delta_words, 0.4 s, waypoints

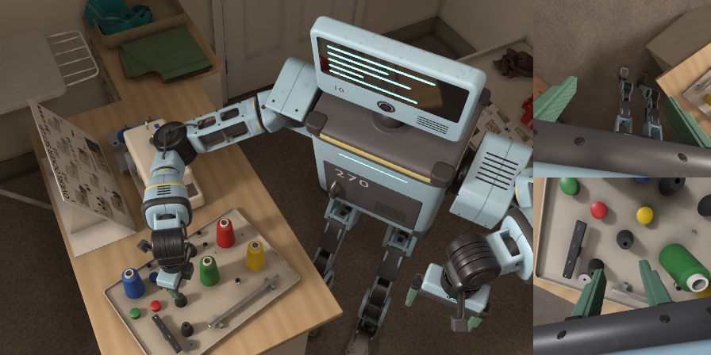R -214 1303 654, 0 100 0, 25 0 97, 43. L 352 1024 459, -1 100 0, -90 -1 43, 110. Base. Camera 1430, 1 79 61, 100 -1 0

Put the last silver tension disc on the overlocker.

R right 34 down 66 near 114 cw 6 L right 0 tipaway 0
